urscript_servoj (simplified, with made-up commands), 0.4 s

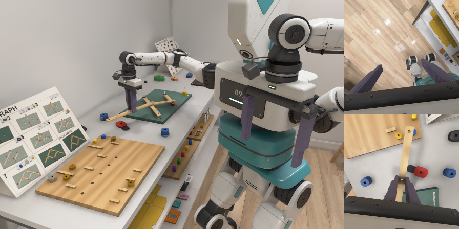R joints 81 101 -71 106 -86 99 -7, 307 -544 898, 0 0 -100, 21 -98 1, 21. L joints -9 138 37 105 -38 94 -143, 349 268 1107, 0 0 -100, 0 -100 0, 128. Torso joints 271. Base. Camera 829 571 1442, -51 -74 -43, -82 57 -2
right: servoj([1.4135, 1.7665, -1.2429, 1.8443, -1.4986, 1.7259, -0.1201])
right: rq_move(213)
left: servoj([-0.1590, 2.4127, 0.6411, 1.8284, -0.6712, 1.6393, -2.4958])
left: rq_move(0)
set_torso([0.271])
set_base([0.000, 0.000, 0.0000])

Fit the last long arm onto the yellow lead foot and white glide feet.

right: servoj([1.4537, 2.0566, -1.3088, 1.8124, -1.4790, 1.7115, -0.3159])
right: rq_move(255)
left: servoj([-0.1578, 2.4161, 0.6433, 1.8224, -0.6690, 1.6444, -2.4973])
set_torso([0.269])
